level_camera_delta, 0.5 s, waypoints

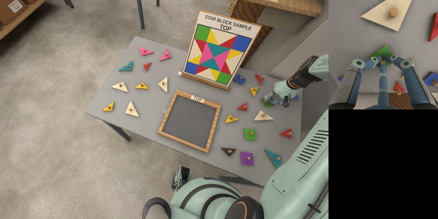R 556 688 349, 0 100 0, -62 0 79, 9, tips 0 -13 147, 11 6 147, -11 6 147. Base. Head 21 67. Camera 714, 0 92 39, 100 0 0

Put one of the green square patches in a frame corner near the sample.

R499479500500500500491t500511494i486491491m515491491
